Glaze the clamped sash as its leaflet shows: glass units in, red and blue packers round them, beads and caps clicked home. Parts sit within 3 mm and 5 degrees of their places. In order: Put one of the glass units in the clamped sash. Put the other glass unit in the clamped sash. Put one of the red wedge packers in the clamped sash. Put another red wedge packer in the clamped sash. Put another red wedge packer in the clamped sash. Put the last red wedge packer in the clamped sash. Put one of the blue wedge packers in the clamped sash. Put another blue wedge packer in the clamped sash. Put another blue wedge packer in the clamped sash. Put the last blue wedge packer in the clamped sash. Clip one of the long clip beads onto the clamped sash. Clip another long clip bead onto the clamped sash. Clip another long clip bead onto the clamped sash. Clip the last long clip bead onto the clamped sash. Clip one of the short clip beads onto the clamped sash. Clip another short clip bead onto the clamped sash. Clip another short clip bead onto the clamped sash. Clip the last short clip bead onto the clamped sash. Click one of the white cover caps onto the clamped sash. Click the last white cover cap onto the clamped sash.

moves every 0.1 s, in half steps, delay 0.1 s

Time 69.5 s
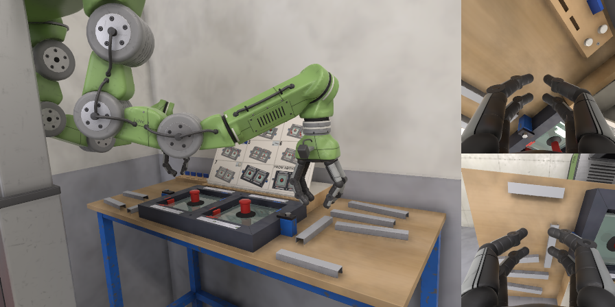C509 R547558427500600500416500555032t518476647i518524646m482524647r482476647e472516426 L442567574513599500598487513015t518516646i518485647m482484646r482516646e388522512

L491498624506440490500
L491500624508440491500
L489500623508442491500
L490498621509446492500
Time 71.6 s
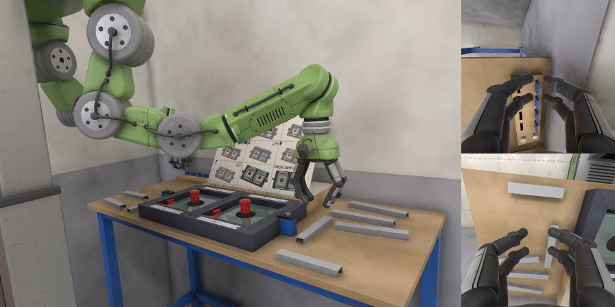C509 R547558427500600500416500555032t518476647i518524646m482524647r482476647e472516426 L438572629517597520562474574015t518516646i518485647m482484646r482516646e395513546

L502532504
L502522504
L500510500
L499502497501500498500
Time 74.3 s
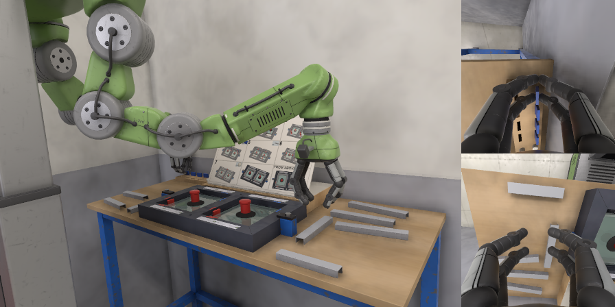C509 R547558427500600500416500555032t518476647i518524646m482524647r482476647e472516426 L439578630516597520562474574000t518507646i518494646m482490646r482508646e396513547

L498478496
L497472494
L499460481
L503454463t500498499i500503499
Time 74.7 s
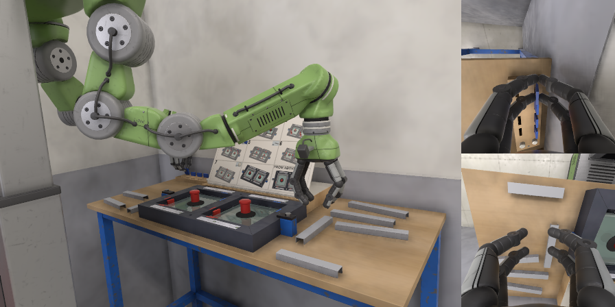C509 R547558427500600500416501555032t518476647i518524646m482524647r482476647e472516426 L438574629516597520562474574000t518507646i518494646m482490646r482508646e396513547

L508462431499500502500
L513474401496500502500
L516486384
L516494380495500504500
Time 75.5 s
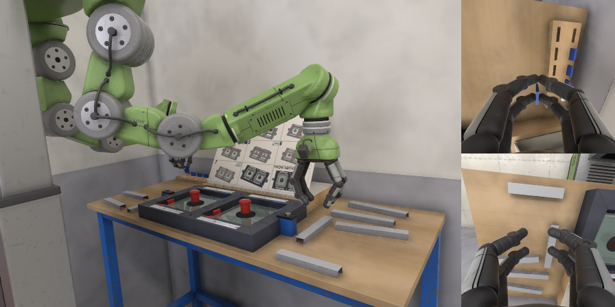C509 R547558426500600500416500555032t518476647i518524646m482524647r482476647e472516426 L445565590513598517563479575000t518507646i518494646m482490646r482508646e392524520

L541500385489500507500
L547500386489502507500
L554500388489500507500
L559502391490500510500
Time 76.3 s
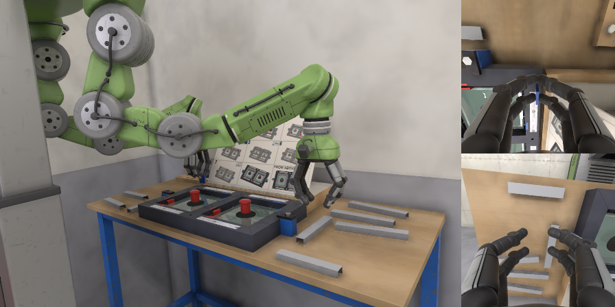C509 R547558427500600500416501555032t518476647i518524646m482524647r482476647e472516426 L468566543502600504564496577000t518507646i518494646m482490646r482508646e400523506

L558500409496500502500
L551502421496500500500
L538508439496500500500
L524510458
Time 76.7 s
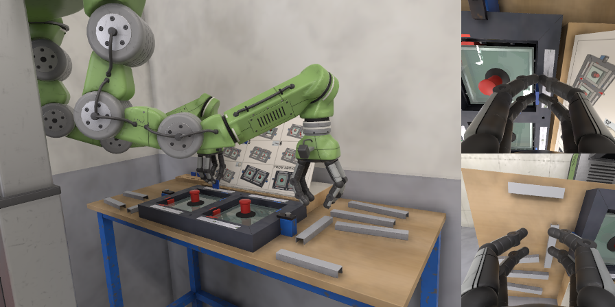C509 R547558426500600500416500555032t518476647i518524646m482524647r482476647e472516426 L481566524499600501564500577000t518507646i518494646m482490646r482508646e409522502

L509506480
hold
hold
hold
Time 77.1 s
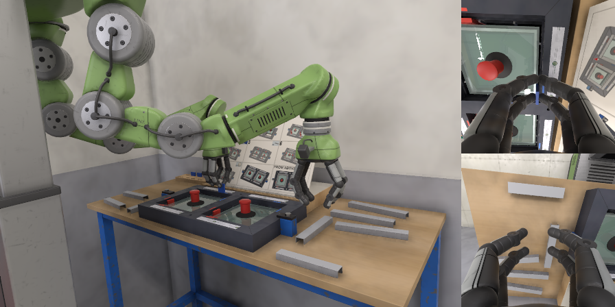C509 R547558427500600500416500555032t518476647i518524646m482524647r482476647e472516426 L485567518499600500564500577000t518507646i518494646m482490646r482508646e412522500

hold
hold
L497500501
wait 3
L499508502501502498500
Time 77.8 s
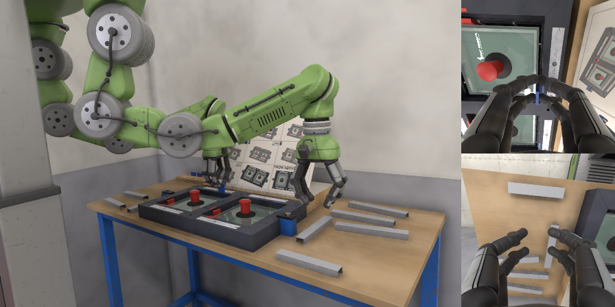C509 R547558426500600500416500555032t518476647i518524646m482524647r482476647e472516426 L485568518499600500564500577000t518507646i518494646m482490646r482508646e412522500

L501516503
L499516502
L497514501
L497512501
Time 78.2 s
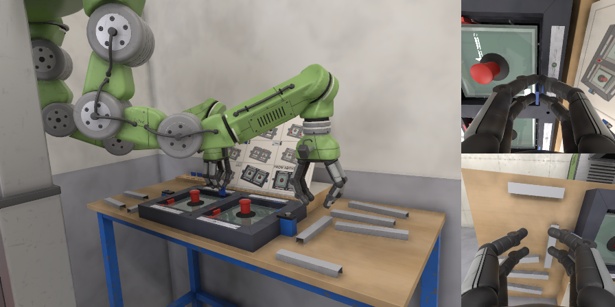C509 R547558426500600500416500555032t518476647i518524646m482524647r482476647e472516426 L485570519500600500565500576000t518507646i518494646m482490646r482508646e412523500

L498510499
L498506499
L497506501
Lt500500499i500501499m500502499r500499499
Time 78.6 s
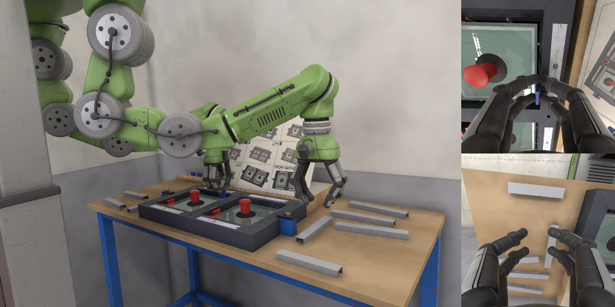C509 R547558426500600500416500555032t518476647i518524646m482524647r482476647e472516426 L485573519500600500565500576000t518507646i518494646m482490646r482508646e411524500

Lt500505500i500496500m500498500r500503500
Lt500507500i500492500m500496500r500506500
Lt500506501i500493501m500496500r500507501
hold
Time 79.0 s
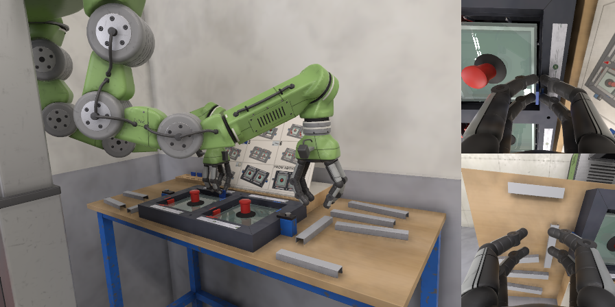C509 R547558426500600500416500555032t518476647i518524646m482524647r482476647e472516426 L485573519500600500565500576005t518511646i518491646m482488646r482510646e411525500

Lt500502501
Li500499500
hold
Lt500502500r500502500
hold
L498498499
L498490499r500502501
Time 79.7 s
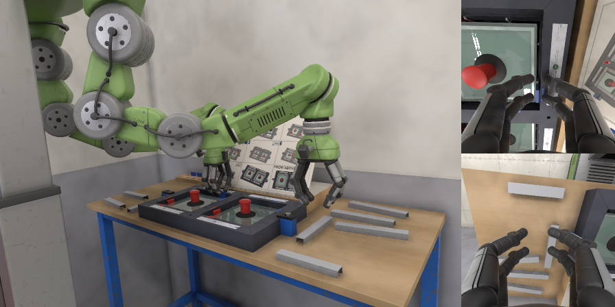C509 R547558426500600500416500555032t518476647i518524646m482524647r482476647e472516426 L485573519500600500565500576013t518515646i518486647m482485646r482515646e411525500

L495482497r500500501
L486486488t500499500r500499500
L480496479
L484502484
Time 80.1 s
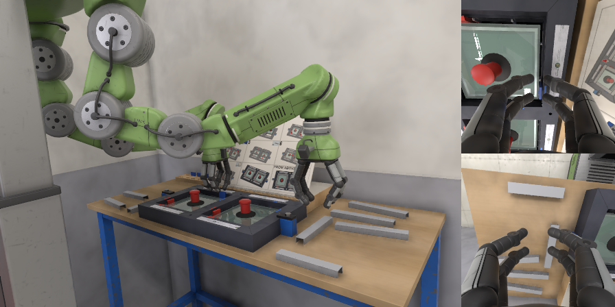C509 R547558427500600500416500555032t518476647i518524646m482524647r482476647e472516426 L484571517500600500565500576013t518515646i518486647m482485646r482515647e410524500

L492504493
L497508498
L498510499
L498510499
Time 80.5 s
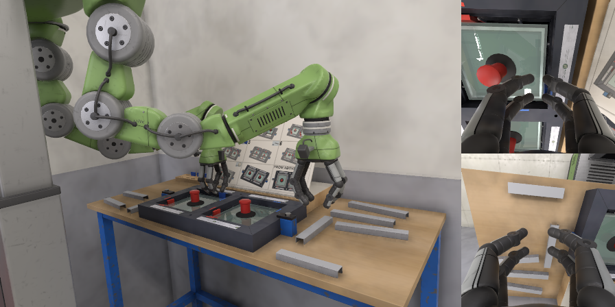C509 R547558426500600500416500555032t518476647i518524646m482524647r482476647e472516426 L482573515500600500565500576013t518514646i518486647m482485646r482515646e408525499

L496508500
L496508500
L498506499
L498494499
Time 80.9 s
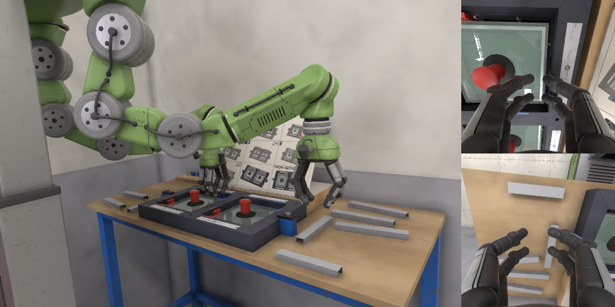C509 R547558426500600500416500555032t518476647i518524646m482524647r482476647e472516426 L482575515500600500565500576013t518514646i518486647m482485646r482514646e408526498

L499484502
L507484511
L514492520
L510498515
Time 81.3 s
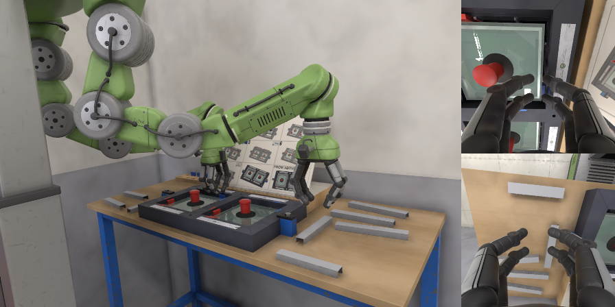C509 R547558426500600500416500555032t518476647i518524646m482524647r482476647e472516426 L484572517500600500565500576013t518514646i518486647m482485646r482514646e409525499

hold
hold
hold
L497490501
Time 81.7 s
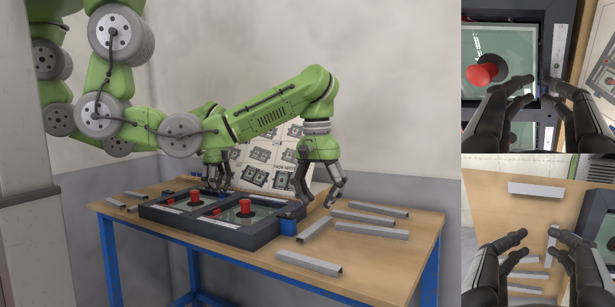C509 R547558427500600500416500555032t518476647i518524646m482524647r482476647e472516426 L485572518500600500565500576013t518514646i518486647m482485646r482514646e411524500

L494482503t500501500i500499500m500499500r500501500
L476480521
L455484541
L433490560501500498500
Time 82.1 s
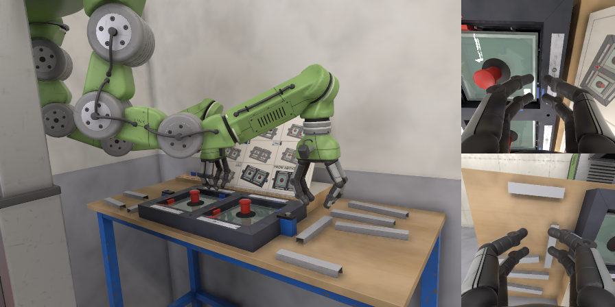C509 R547558426500600500416500555032t518476647i518524646m482524647r482476647e472516426 L482569521500600500565500576014t518515646i518485647m482485646r482515646e410524500

L417496575504500498500
L412500583505500496500
L416500590506500497500
L427500599507500495500
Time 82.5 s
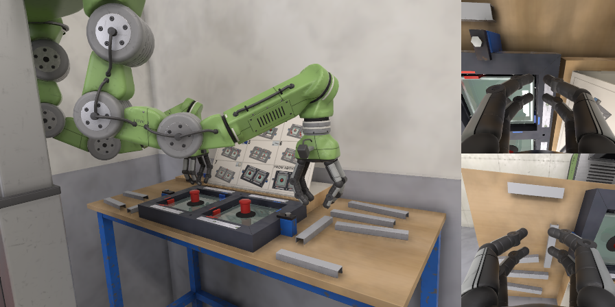C509 R547558427500600500416500555032t518476647i518524646m482524647r482476647e472516426 L465569537504600503564496576015t518515646i518485647m482485647r482515646e397526503

L443500606507500495500
L461500616510500494500
L474500621511500493500
L482498623511500493500
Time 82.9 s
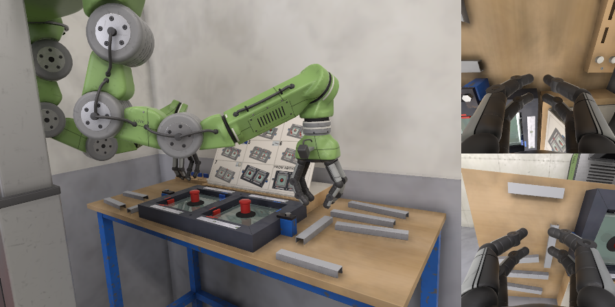C509 R547558426500600500416500555032t518476647i518524646m482524647r482476647e472516426 L454569561508599508564489576015t518515646i518485647m482485647r482515646e392528507

L486498624511500493500
L487498622511500493500
L484498623511500493500
L483498624508500493500
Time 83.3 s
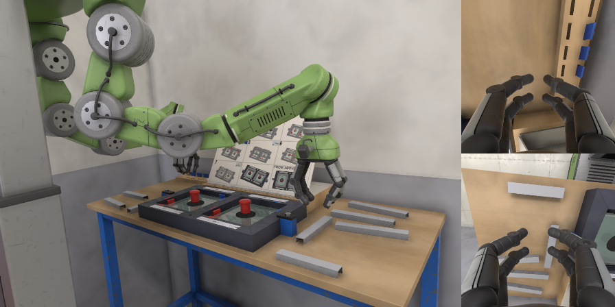C509 R547558427500600500416500555032t518476647i518524646m482524647r482476647e472516426 L451569587513598515564481575015t518515646i518485647m482485647r482515646e394526519

L483498622508500493500
L484498616
Re502502501 L485500602505500496500e510458566
L489508575
